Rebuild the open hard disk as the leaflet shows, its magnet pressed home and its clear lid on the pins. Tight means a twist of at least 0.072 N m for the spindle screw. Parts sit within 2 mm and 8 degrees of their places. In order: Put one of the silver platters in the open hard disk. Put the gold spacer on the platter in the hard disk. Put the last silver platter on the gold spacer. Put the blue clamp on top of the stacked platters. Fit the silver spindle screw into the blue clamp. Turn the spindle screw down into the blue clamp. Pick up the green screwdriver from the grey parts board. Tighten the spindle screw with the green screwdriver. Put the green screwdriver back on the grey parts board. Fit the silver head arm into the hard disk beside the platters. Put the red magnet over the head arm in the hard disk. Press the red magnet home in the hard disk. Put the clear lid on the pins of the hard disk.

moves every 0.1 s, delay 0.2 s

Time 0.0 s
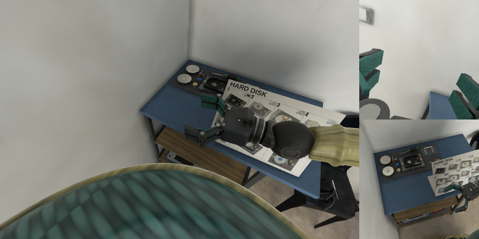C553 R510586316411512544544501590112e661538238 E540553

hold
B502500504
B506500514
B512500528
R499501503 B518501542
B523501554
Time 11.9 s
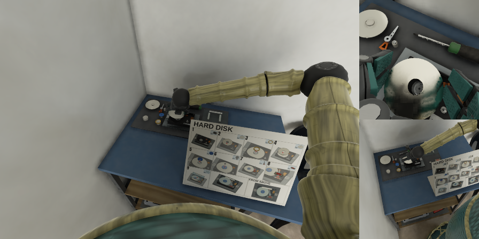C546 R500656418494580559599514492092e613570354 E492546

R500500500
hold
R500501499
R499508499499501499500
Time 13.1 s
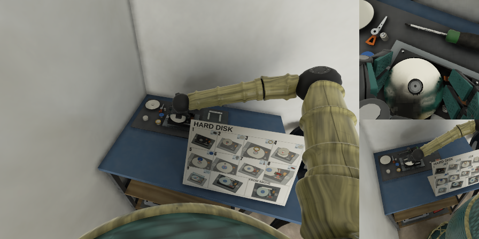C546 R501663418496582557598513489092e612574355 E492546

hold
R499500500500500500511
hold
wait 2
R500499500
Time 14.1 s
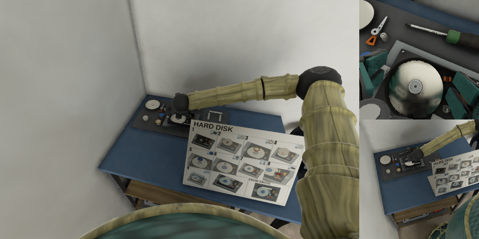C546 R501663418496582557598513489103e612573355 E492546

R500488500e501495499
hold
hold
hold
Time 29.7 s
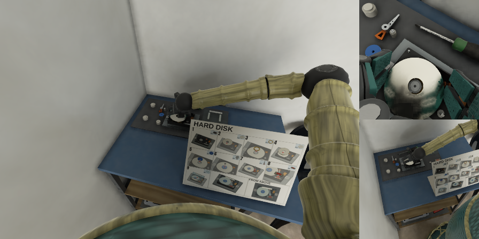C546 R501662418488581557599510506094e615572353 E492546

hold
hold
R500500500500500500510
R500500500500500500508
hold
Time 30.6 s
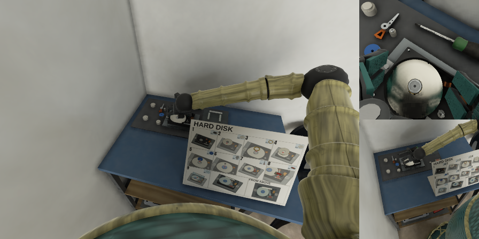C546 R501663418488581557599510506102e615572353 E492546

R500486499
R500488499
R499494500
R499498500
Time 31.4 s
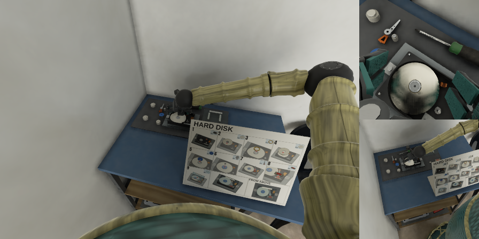C546 R501657418488581557599510506102e615569353 E492546

R466497509501488496460
R459497511501485495460
R457497512501484496483e466498514
R461499511501485496500
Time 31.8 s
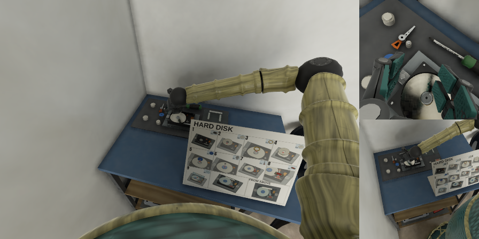C546 R488657422483582555597504523046e605566358 E492546

R471502508501489497500
R481504504501493498500
R490502501501496499500
R497500501
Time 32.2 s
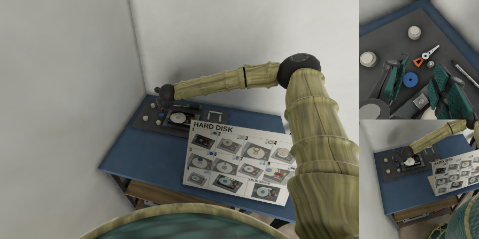C546 R475658426479582553592499539044e594566362 E492546

hold
hold
R500509499
R500517499
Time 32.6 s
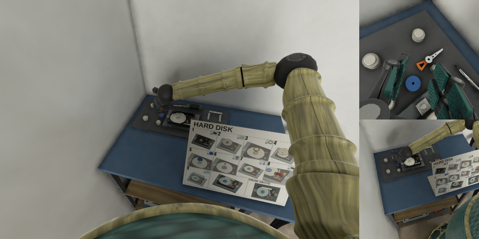C546 R474658426478582553592499540044e593566362 E492546

R500518500500500501500
R500512501
R500508499
R499504499
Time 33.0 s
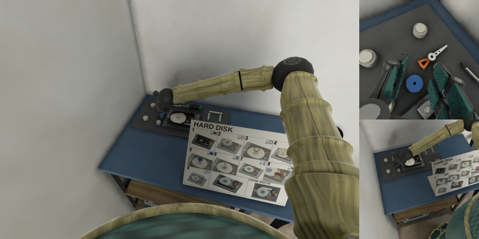C546 R474664426477582553592500540044e593570363 E492546

hold
R500500500
hold
hold
R499500500500500500477
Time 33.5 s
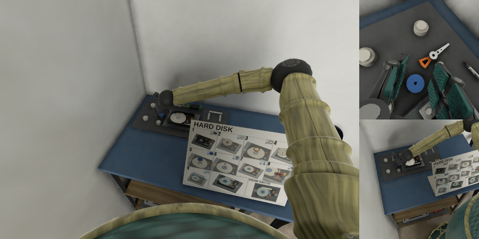C546 R474666426477582553592500540044e593571363 E492546

hold
hold
R500499499
hold
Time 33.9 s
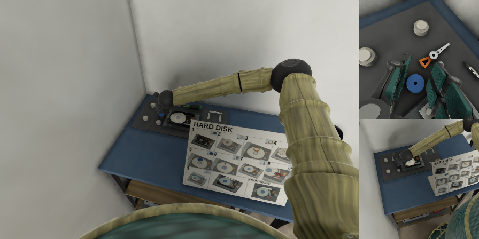C546 R474666426477582553592500540029e593571363 E492546

hold
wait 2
R500498500
R500496500
R500493500
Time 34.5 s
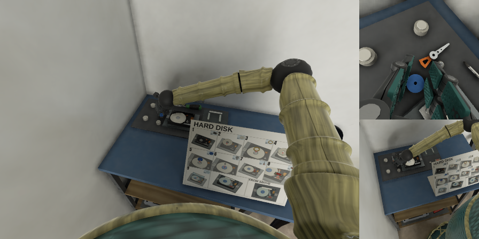C546 R474665426477582553592500540029e593571363 E492546

R501490499
R508487496500501499500
R518485493500504500500
R531484490500506500500
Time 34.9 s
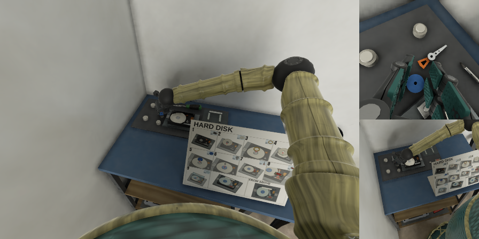C546 R476661425478582553592499539029e595568362 E492546

R541486487500507500500
R544491485500508500500
R541496486500508500500e535501484
R530504490499506499500
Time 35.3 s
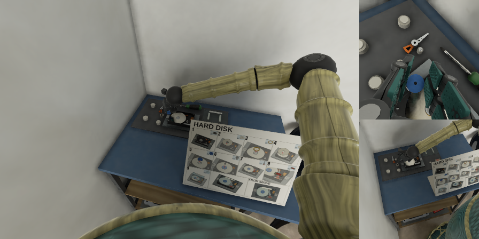C546 R491656420483581556595500530029e608564356 E492546

R518509494499504499500
R507507498
R502503499500501500500
hold
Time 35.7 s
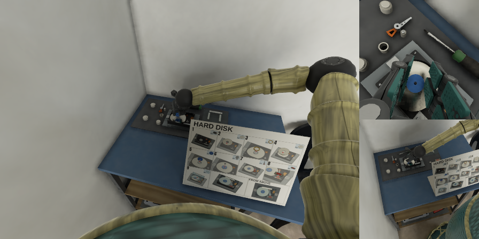C546 R500657416487582556597499524029e615565353 E492546

hold
R499503501
R498506501
R499508500
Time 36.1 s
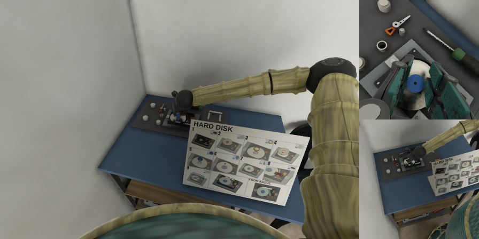C546 R500658417487582556597500524029e615566353 E492546

R500507499
R500505499
R499503500
hold
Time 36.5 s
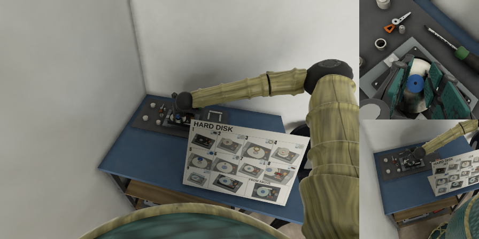C546 R500661416487582556597500524029e614567353 E492546

hold
hold
R500500500500500500510
R500500500
hold
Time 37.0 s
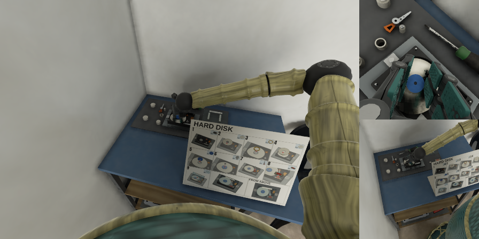C546 R500661417487582556597500524029e614568354 E492546

hold
hold
R500497499
R500493499500500500505
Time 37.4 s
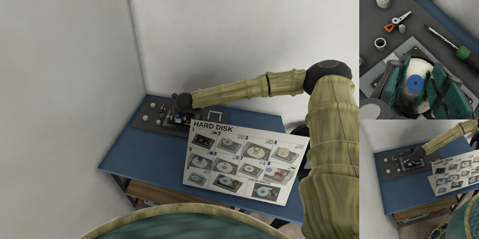C546 R500661417487582556597500524039e614568354 E492546

R500489500
R499487500
R499490500
hold
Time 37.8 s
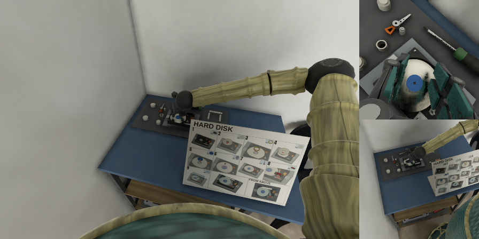C546 R500657416487582556597500524044e615565353 E492546

hold
hold
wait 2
R497500504497493499500
R493501508494485498500
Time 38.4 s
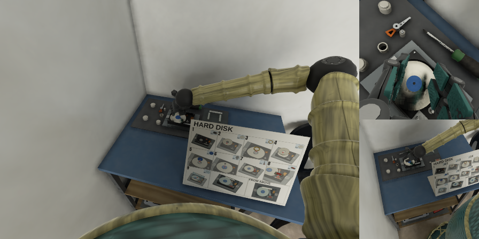C546 R500656417487582556597500524044e615565353 E492546

R490500511492479496500e489482503
R488500513491476495500e484479505
R487499514490474494500e481486507
R488500515490473493500e479497509
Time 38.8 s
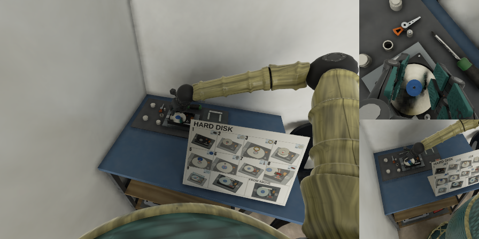C546 R497657420478587544589499546044e611558354 E492546

R488500515491472492500e476504511
R488501515492471490500e472510513
R486501516493469489500e464509515
R485502517494468487500e454504516
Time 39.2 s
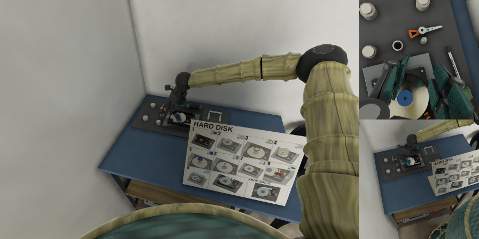C546 R492657427475595521564500577044e601559359 E492546

R485502517495468486500e450503515
R486502517497469486500
R489503515499472488500
R493505510500479491500
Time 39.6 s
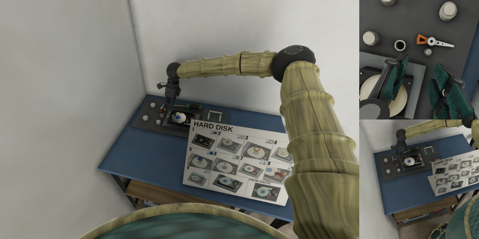C546 R486658434488599502522501597044e581562365 E492546

R496505507501486493500
R498503503501493496500
R499500501
hold
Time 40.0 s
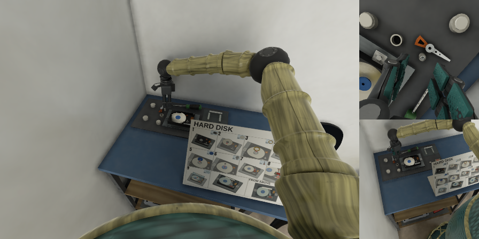C546 R483660439500600499494501600044e571563367 E492546

hold
R501509499501499500469
R501517499
R501519499
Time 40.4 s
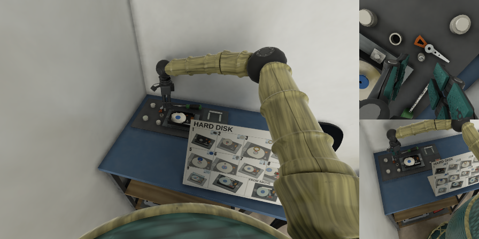C546 R483660439501600500494500600044e571564367 E492546

R500513500
R500508499
R500504499
hold
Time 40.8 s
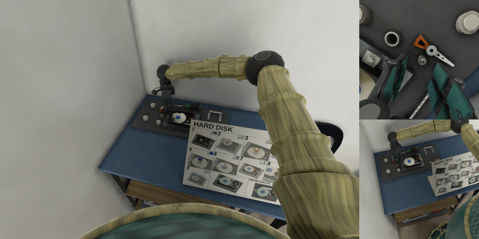C546 R484667439501600500493500600032e571567368 E492546

hold
hold
R499500500500500500487
hold
R499500500
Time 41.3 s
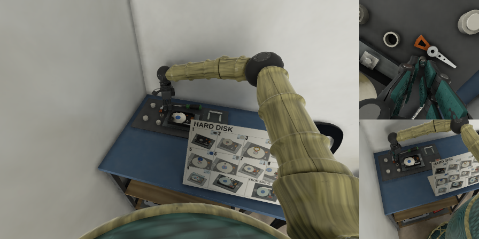C546 R484668439501600500493500600013e571567368 E492546

hold
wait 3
R500498500
R500496500
R499493500
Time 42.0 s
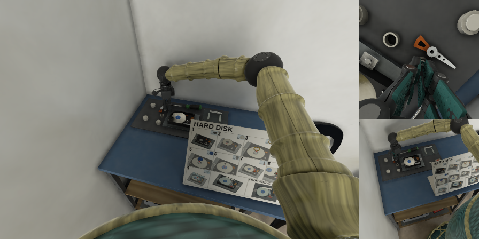C546 R484668439501600500493500600007e571567368 E492546

R500490499500499500500
R501489498500494500500
R502489497500487500500
R505489494500479500500
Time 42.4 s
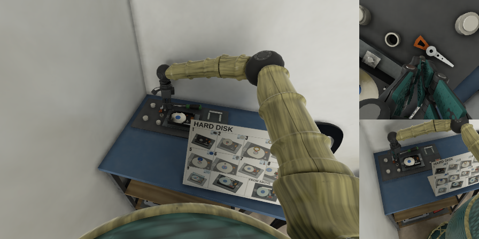C546 R484664438501600500491500600007e572565368 E492546

R509488491499473500500
R511489487499470500500
R513491485500469500500
R514493484500468500500
